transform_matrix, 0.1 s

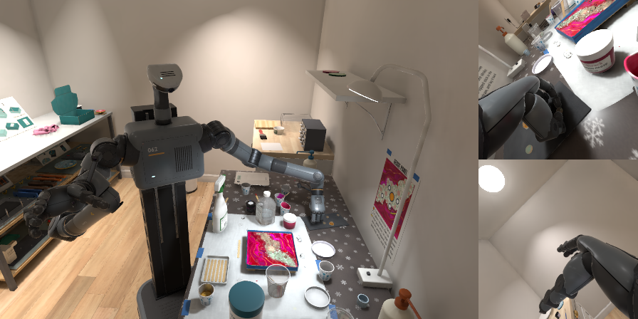R 561 -312 551, 95 32 7, 29 -92 26, 96, tips 17 -13 122, 29 106 123, 6 107 125, -18 107 121. L 282 661 4, -3 2 -100, -88 48 3, 1, tips 17 -32 108, 25 -56 109, 6 -44 74, -13 -40 65. Base. Camera 1122 -243 881, -80 44 -42, 47 88 2
right matrix: -0.148 0.291 0.945 0.561 0.226 -0.920 0.319 -0.312 0.963 0.261 0.070 0.551; gripper: 0.096; thumb: 0.017 -0.013 0.122; index: 0.029 0.106 0.123; middle: 0.006 0.107 0.125; ring: -0.018 0.107 0.121
left matrix: -0.480 -0.877 -0.025 0.282 -0.877 0.480 0.022 0.661 -0.007 0.033 -0.999 0.004; gripper: 0.001; thumb: 0.017 -0.032 0.108; index: 0.025 -0.056 0.109; middle: 0.006 -0.044 0.074; ring: -0.013 -0.040 0.065
base: 0.000 0.000 0.000

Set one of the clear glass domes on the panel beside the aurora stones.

right matrix: -0.148 0.291 0.945 0.561 0.226 -0.920 0.319 -0.312 0.963 0.261 0.070 0.550
left gripper: 0.000; thumb: 0.018 -0.035 0.107; index: 0.025 -0.053 0.108; middle: 0.006 -0.044 0.071; ring: -0.013 -0.040 0.062
